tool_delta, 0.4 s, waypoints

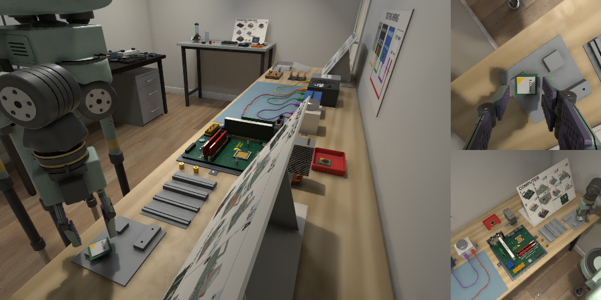R -235 346 306, 0 100 0, 83 0 55, 44. Base. Camera 410, 0 51 86, 100 -1 0

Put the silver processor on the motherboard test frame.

R497501530500499500488
